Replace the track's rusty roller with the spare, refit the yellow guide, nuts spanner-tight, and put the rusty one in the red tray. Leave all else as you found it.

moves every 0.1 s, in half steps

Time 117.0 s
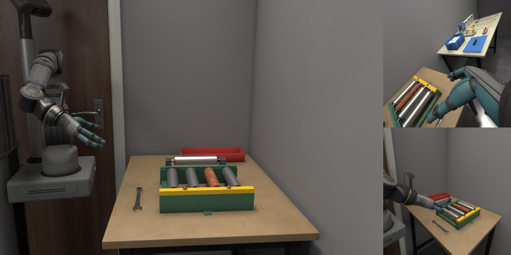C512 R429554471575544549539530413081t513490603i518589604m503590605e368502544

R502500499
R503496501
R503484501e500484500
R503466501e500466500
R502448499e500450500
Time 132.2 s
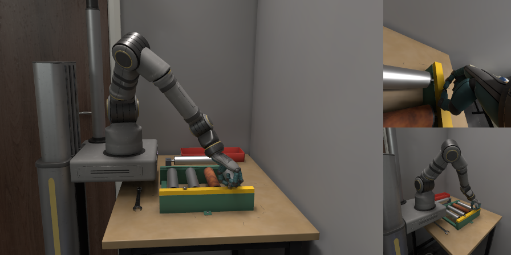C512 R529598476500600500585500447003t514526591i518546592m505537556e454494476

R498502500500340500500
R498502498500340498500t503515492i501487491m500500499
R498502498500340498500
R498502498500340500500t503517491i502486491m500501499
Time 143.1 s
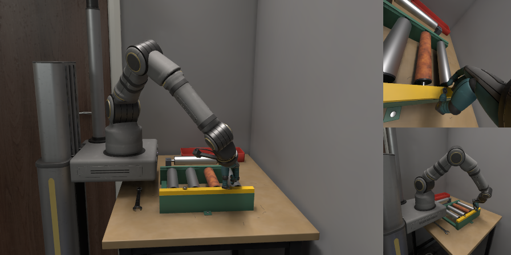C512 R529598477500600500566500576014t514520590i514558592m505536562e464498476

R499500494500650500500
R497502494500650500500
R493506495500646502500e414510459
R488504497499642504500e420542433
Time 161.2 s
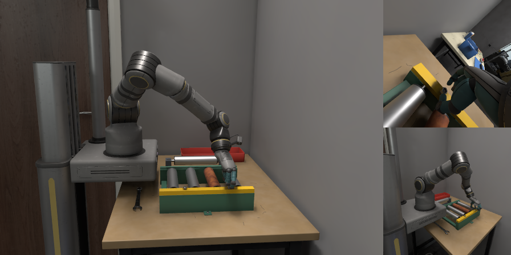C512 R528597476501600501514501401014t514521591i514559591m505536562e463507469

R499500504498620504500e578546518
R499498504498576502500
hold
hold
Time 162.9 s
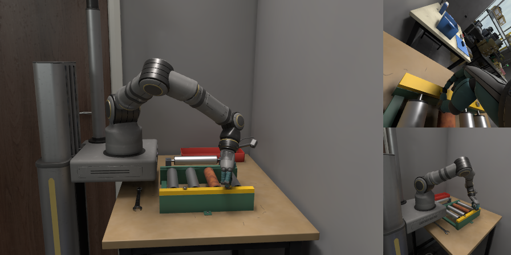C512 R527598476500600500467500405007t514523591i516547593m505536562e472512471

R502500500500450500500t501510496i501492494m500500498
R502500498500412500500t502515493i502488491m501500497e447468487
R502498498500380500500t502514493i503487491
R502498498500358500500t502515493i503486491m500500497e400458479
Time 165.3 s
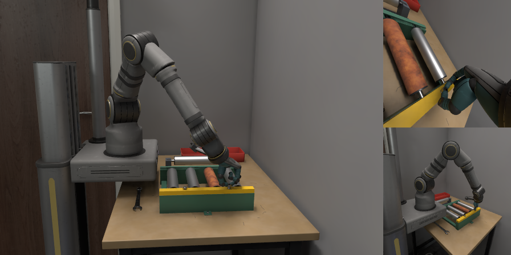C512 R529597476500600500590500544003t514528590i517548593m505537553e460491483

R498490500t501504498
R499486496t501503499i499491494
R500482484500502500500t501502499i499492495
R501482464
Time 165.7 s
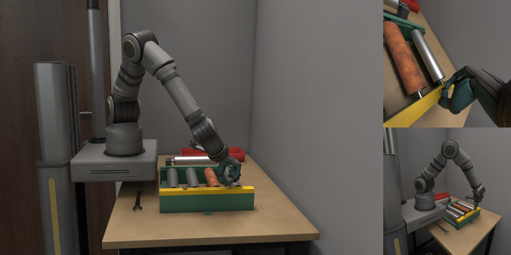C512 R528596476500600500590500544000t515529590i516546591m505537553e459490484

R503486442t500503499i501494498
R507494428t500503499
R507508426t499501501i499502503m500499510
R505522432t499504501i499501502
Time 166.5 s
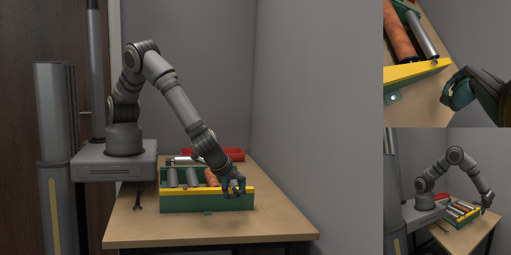C512 R529601460500600500590500543000t514534591i516543592m505536562e462498476

Rt501502498i501497498m500500498
Rm500500497
R500496500
R500486500t500498500i499503500m500500499
R500474502t500492501i499511501m500500502
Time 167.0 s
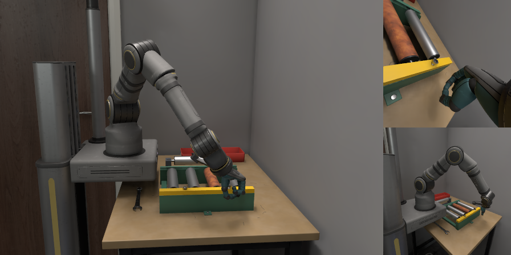C512 R529601460500600500590500543000t515533590i517542591m506536559e462497476

R501458506t499488501i498515500m500500503
R500450512500504500500t499489501i498513500m500500502
R499460520500524500500m500500501
R499478524500550500500t500497499
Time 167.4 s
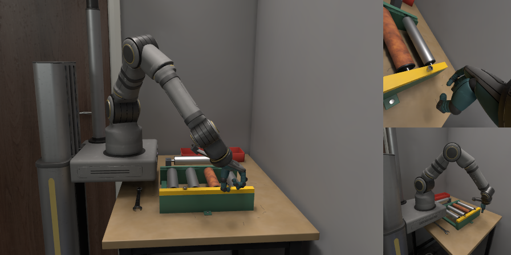C512 R529594461500600500591500540013t514522592i514558591m506536562e460493480

R501492526500584500500
R499500526500606500500
R493506523500602502500
R490506519501586504500
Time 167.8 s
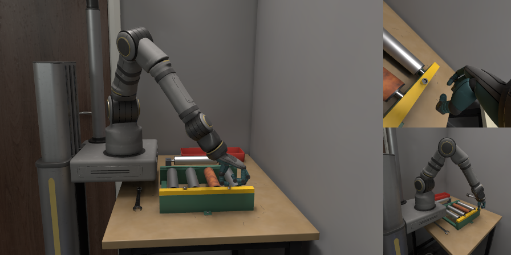C512 R530593466501600500600499492014t514521590i514558592m506536562e454488484

R490500513501570504500
R499492510500562500500
R502494512498564498500
R502498516498586498500
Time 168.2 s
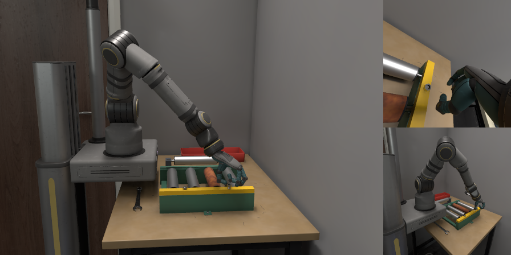C512 R528594468499600501590501456014t514521590i514558592m506536562e446493476

R502500518498610500500e557514499
R501500524498630500500e582522504
R499500524498640500500e596532506
R497500526498644502500e604542509
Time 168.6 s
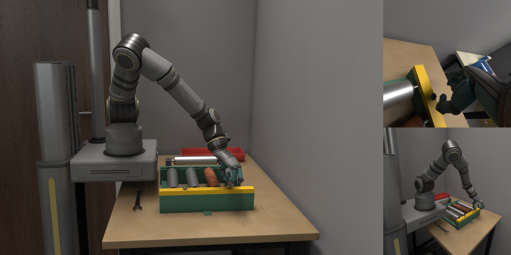C512 R528594470500600501553500415014t514521590i514558592m506536562e457496476

R495502526500644502500e604550509
R497502524500644502500e597556510
R498502518500642502500e586560509
R498502514500642502500e574564507
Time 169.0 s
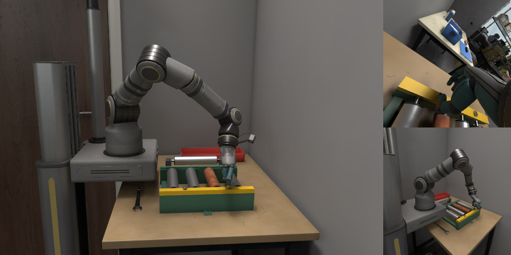C512 R528594474501600501477501403014t514521590i514558592m506536562e472504477

R498500512500638502500
R499500510500618502500
R499500510500592502500
R499500506500556502500
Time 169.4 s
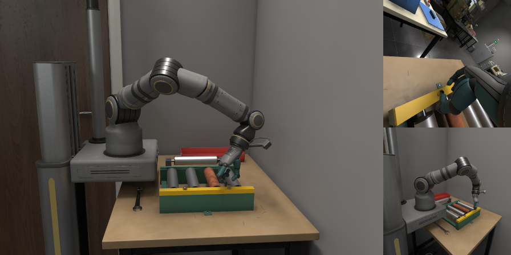C512 R527594476501600500418501443014t514521590i514558592m506536562e480512477

hold
hold
hold
hold
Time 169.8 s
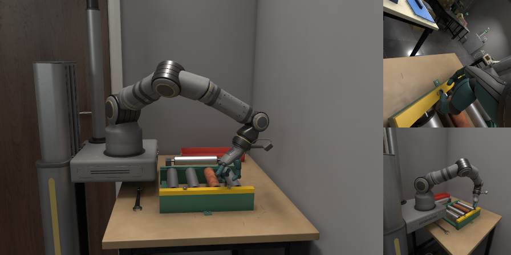C512 R527594477500600500409500458014t514521590i514558592m506536562e481514477

R500510500500488500500
R500518500500476500500
R500520500500466500500
R500516500500464500500t500503500i500497500
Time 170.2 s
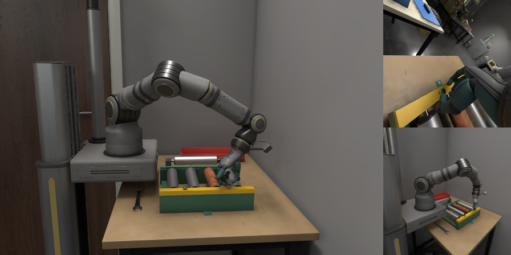C512 R527596477500600500415500447014t514521590i514558592m506536562e481514478

R500510498t501505500i501495500
hold
Ri501495500
R500500500500498500500i500495500
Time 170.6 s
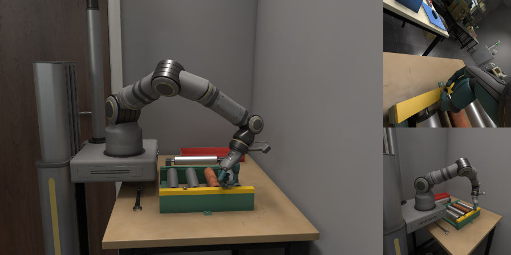C512 R527597476500600500420500441006t515525590i515553592m506536562e480513478

R500500500500496500500t500501500i500495500
Rt500502500i501495500
R500500500500496500500t500498500i501495500
R500498500500496500500i500497500
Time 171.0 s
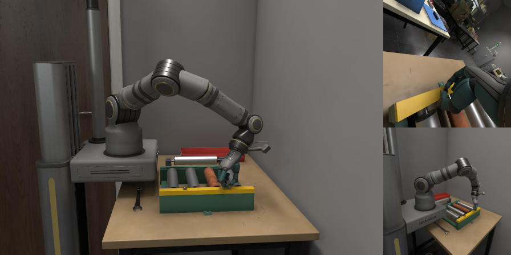C512 R527597476500600500421500439004t515525591i516548592m506536562e480513478

R500500500500496500500t500505498i500495497m500500499
R500500500500492500500t501513494i502490493m500500498
R500500500500474500500t502518491i504486489m500500497
R500500500500450500500
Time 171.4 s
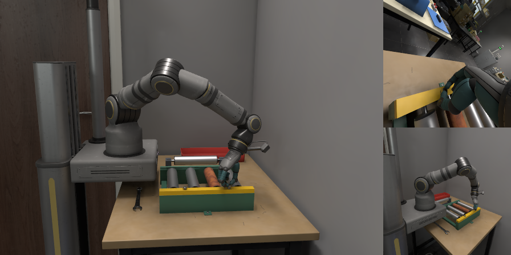C512 R527597476500600500424500435003t515526590i515547592m506536560e480512478

R500500498500414500500t502518490i504483488m500500497e468466496
R501500496500384500500
R501500496500362500500m500500497
R500500498500352500500e422440492
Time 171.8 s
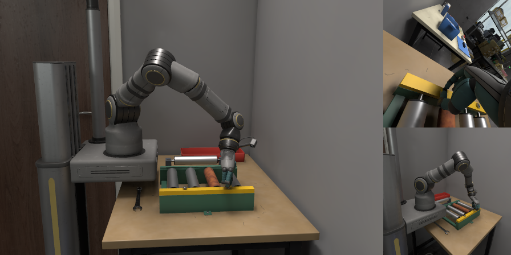C512 R527597476501600500479500402003t516526591i515547592m506536557e474505477

R500500498500348500500
R502500498500348502500m500500497e405450490
R502500500500348500500
R502502500500348500500e406468490
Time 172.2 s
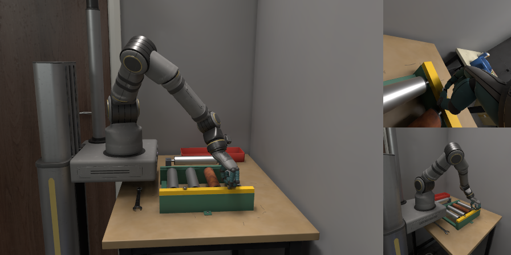C512 R528597475500600500558500419003t516526591i515547592m506536554e459497476

R500502500500348500500
R500502500500346500500m500501499
R500502500500346500500
R502500500500348498500
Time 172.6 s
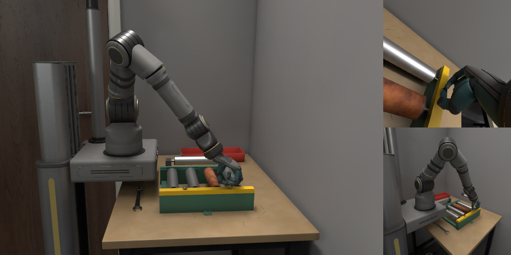C512 R528597476499600500598501479003t516527591i515548592m506537553e450492477

R502500502500348498500
R500500502500348498500
R498500500500348500500e562546476
R498500500500348502500
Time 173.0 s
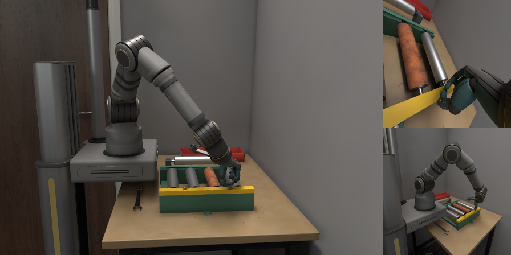C512 R529597476501600500581499559003t516527591i515547592m506537553e457495476

R496500499499348504500
R496500501499348504500
R496500499500350502500
R496500499500350502500
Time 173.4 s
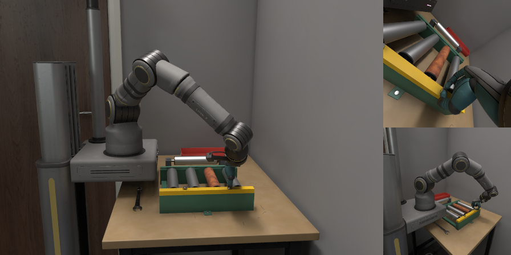C512 R529597477501600500510500600003t516527591i515548592m506537553e469506473

R496500499500350502500
R496500499500358502500t500513493i503486491
R496500498500398502500t500505498i501495497
R498500498t500499500i500501500
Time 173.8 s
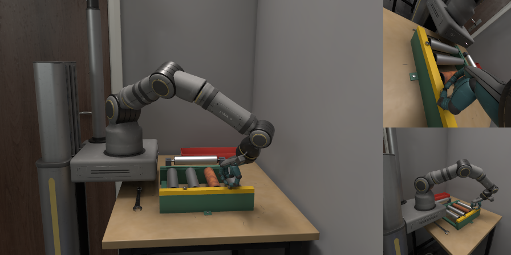C512 R528597477500600500438500578003t515527591i515548593m506537553e480514476

Rt501498500i500501500
R500500498500500500500t501497500i500502500
R500500500500524500500t501496500i500503500
R502500500500550500500t499494500i499508499m500500501
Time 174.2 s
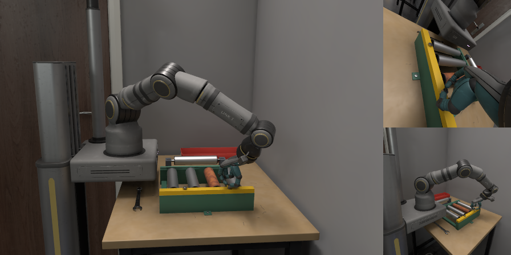C512 R528597477500600500435500576008t516524590i515551593m506537553e481515477

R502500500500586500500t499494501i499510499m500499505
R502500498500616500500t498497500i499507499m500500506
R502500498500636500500m500500505
R502498498500644500500m500500505
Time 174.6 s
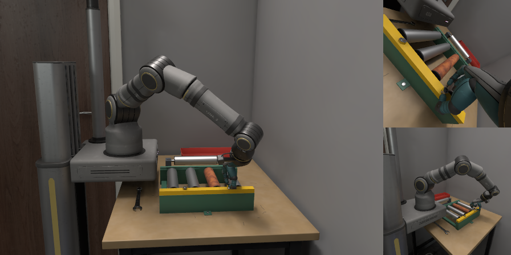C512 R528598477500600499481500598016t515520591i514559591m506537558e473510473

R502498498500648500500i500499500
R501498496500648498500t500501500m500500503
R499498496500650498500
R499498496500648498500
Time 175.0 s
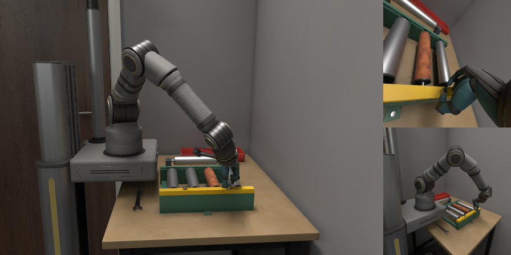C512 R529597476500600500558500581014t514520591i514558591m506537562e461499475

R499500496500648500500
R499502496500648500500
R495502495500648502500
R493502495500648502500
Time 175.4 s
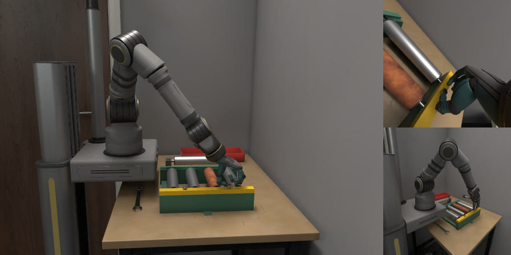C512 R529597476500600500600500502014t514521591i514558591m506537562e452492478

R491500495500648502500
R495498495498648500500e519528476
R496496498498648500500
R498498500498648500500e583532500
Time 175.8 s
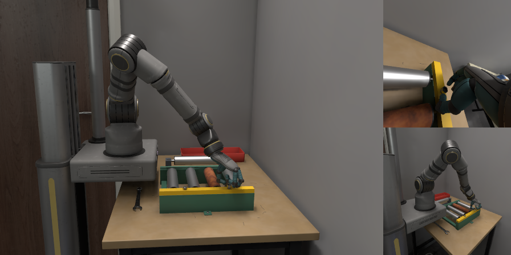C512 R528597476500600501570501429014t514521591i514558591m506537562e452496474

R498498500498648500500
R498500502498648502500e600550507
R500500502498648502500
R499500504498640504500
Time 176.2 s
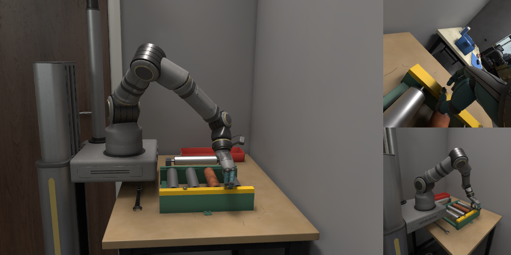C512 R527597475501600501506501400014t514521591i514558591m506537562e466502475

R501500504498602504500
R499500504
R500500502498522502500
hold
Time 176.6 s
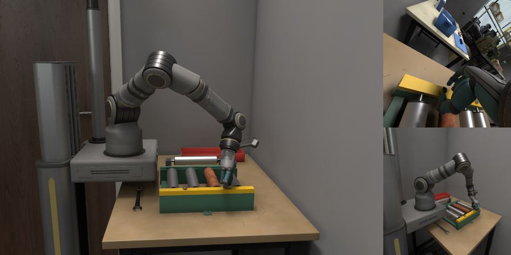C512 R527597476500600500462500408014t514521591i514558591m506537562e474507476

hold
hold
R502500498500470500500e485492492
R502500498500444500500t500502500i500497500
R502500498500446500500t500504500i500495500
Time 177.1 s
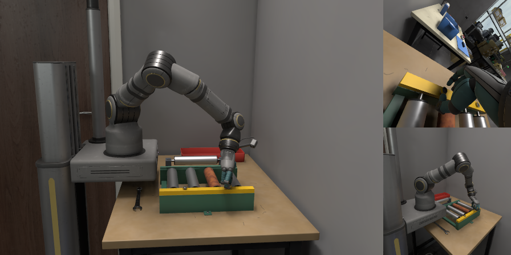C512 R527597476500600500473500404014t514521591i514557591m506537562e473506476

Rt500504500
R502500500500486500500t500504500i500495500
R500500498500494500500i500495500
Rt500502500i500495500
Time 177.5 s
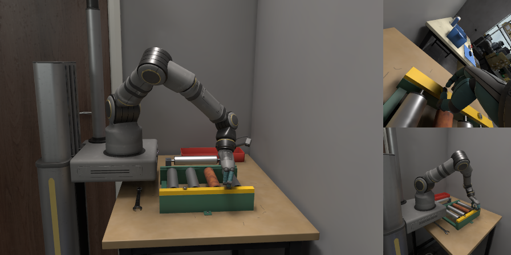C512 R527598476500600500487500401006t514525591i515551592m506537562e471505476

R500500500500496500500t500502500i501495500
R500500500500496500500t500497500i501495500
R500500500500496500500t500499500i500499500
R500500500502496500500t501505497i501495497m500500499
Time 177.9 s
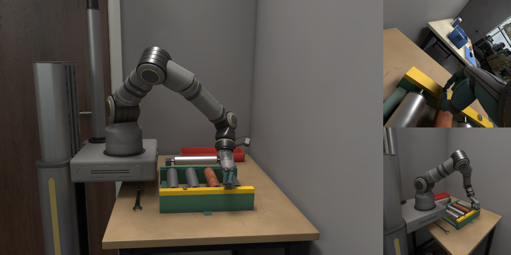C512 R527597476500600500489500401005t514524591i516547592m506537562e470504476

R502500500500492500500t501512494i502491493m500500497
R502500500500474500500t502515492i503487491
R502500498500452500500m500500497
R504500499500420500500t502515493i502485490m500500497e449472491
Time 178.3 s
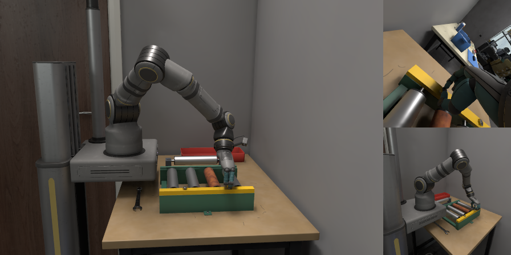C512 R527597476500600500501500400003t514526590i516548592m506537559e469503475

R502500498500396500500
R502500498500378500500m500500497
R502502500500372500500e412470491
R502502500500370500500
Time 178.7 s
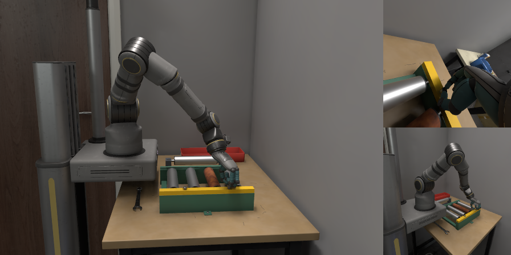C512 R528597475500600500558500418003t514526590i515547592m506537556e457497474

R502502500500368500500m500500498e428484493
R500502502500368500500
R500502502500368500500
R502502502500368500500m500501498
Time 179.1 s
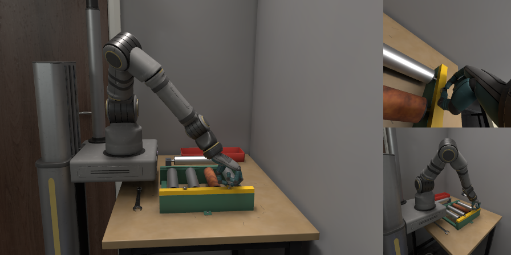C512 R528597475500600500597500477003t515527590i515548592m506537554e449494475

R502500502500374500500
R500500500502408500500
hold
hold
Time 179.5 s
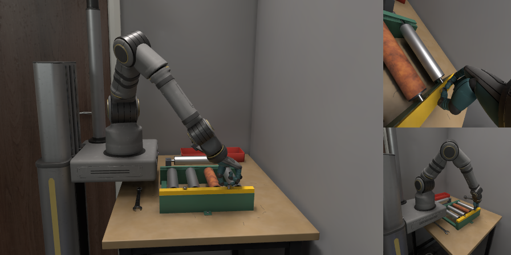C512 R529597476500600500594500533003t515527590i515548592m506538552e455492479

R498502500
R498502500500500500500
hold
Rt501511495i503487491
R498500500t500509496i502488493
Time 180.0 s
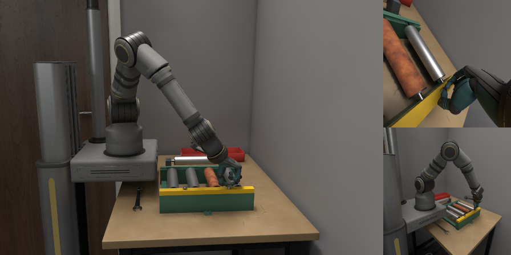C512 R529597476500600500593500536003t515527590i515548592m506538552e455492479

Rt500507497i502490494
R498498500t500505497i501491494
R498496500t501504498i499491495
R500490498t501504498i501491495
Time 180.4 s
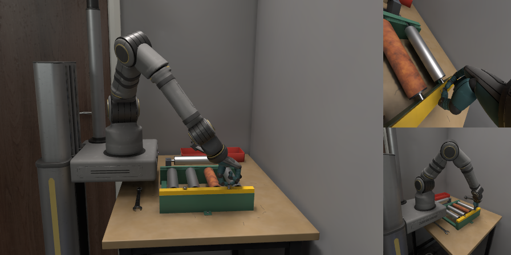C512 R528597476500600500593500536003t514528590i515549593m506538552e455492479

R499486490t501503498i502492495
R501482476t501503499
R502484454t500502499i501493496
R504488434t500502500i500497500e511506495
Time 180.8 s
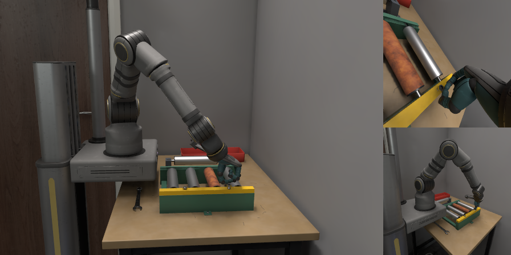C512 R528595474500600500594500535000t515530589i517542589m506538552e455491480

R507502426e514518486
R507514428t500502502i500500503m499499510
R505534442t500503502
R503556464t500504501
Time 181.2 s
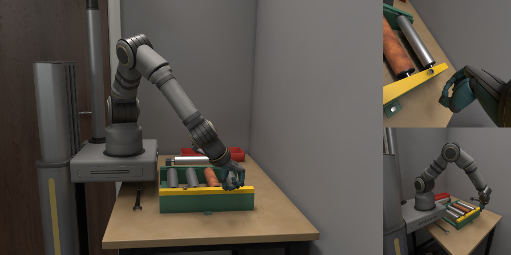C512 R529596462500600500594500535000t515532591i516542592m505536559e457495477

R502554482t500505500m500500503
Rt500502498i500498498
Rt500502498i500497498m500500498
Rm500500497
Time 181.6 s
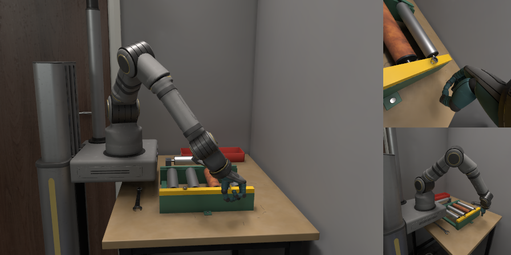C512 R529603460500600500594500535000t514533591i516543592m505537562e458500473

hold
R500498500t501502499m500500498
R500492500t501498500i500503500m500499500
R500480500t500492500i498511500m500500502
R502462500t500488500i498516500m500500502
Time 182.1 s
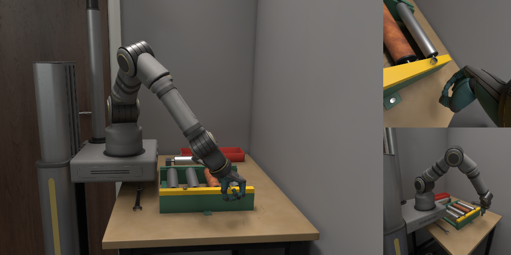C512 R529602460500600500594500535000t515532591i516543591m505536559e458499473

R502450502500504500500m500500502
R501454506500522500500m500500502
R500466512500548500500
R500478518500584500500
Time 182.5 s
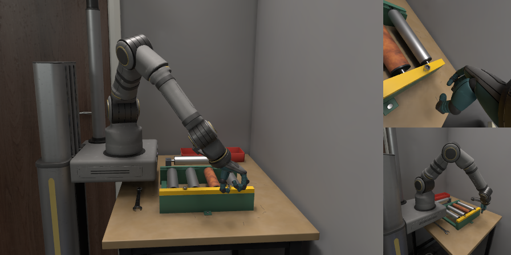C512 R529595460500600500597500526013t514521591i514558591m505536562e456494478

R499484520500612500500
R495490524500628500500
R493496525500636502500
R492500529500638502500
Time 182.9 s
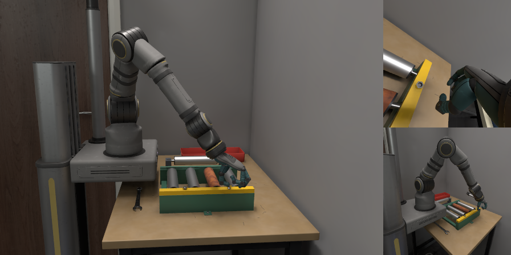C512 R529593464501600501593500462014t514521591i514558591m505536563e452489483

R494500531500638502500
R494502533498638502500e565516510
R494502533498638502500e576532502
R496502534498638502500
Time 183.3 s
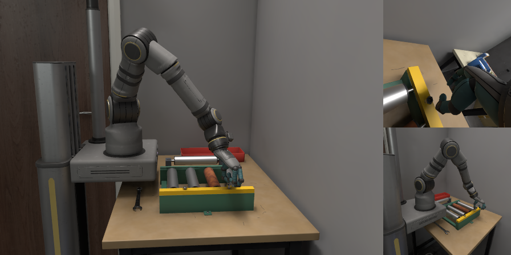C512 R528593469501600501541500409014t514521591i514558591m505536563e460490485

R496502532500640502500
R496504530500640502500
R497504526500640502500
R497502522500638502500
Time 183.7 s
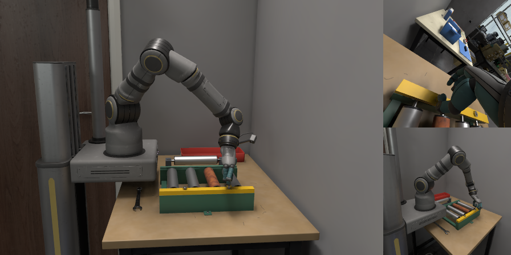C512 R528594473501600501465501406014t514521591i514558591m505536563e474499484

R498502518500632502500e558566489
R498502514500614502500e542556489
R499502510500590502500
R499500506500556502500
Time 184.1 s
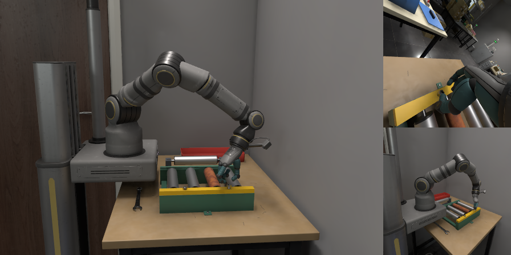C512 R527594476501600500415500448014t514521591i514558591m505536563e481508483

hold
hold
hold
hold
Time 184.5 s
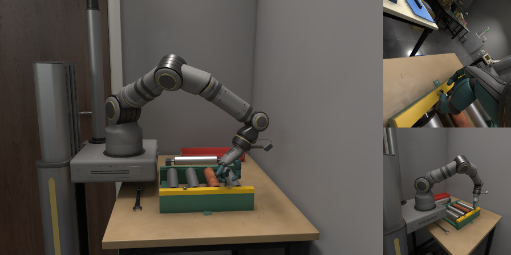C512 R527594476500600500409500459014t514521591i514558591m505536563e482509483

R500510500500502500500
R500518500500504500500
R500520500500506500500
R502516500500506500500t500503500i500497500
